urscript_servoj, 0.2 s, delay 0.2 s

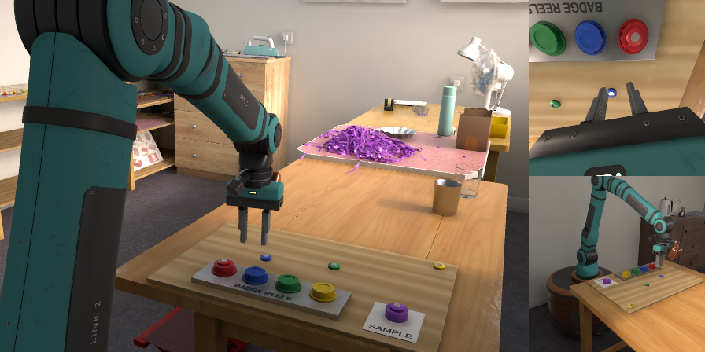R joints 5 12 105 0 63 -5, 739 -56 71, -1 0 -100, 0 100 0, 34. Camera -244 -292 508, 94 21 -29, 22 -97 3
servoj([0.0824, 0.2162, 1.8351, -0.0001, 1.0923, -0.0825])
rq_move(176)

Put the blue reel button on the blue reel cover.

servoj([0.1059, 0.2858, 1.8043, -0.0026, 1.0498, -0.1048])
